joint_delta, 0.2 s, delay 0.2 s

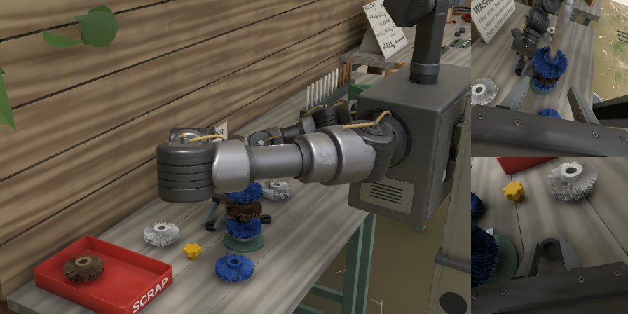R joints 60 9 -80 59 -42 9 -138, 595 73 18, 6 77 -64, 100 -8 0, 34. L joints 102 63 -111 125 -30 13 -104, 455 192 245, 13 -75 -64, -98 -17 0, 66. Torso joints 703. Camera -326 1299 914, 51 -76 -41, -83 -56 0

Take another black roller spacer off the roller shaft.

R502498499496496502502523 L459432510493528439521500
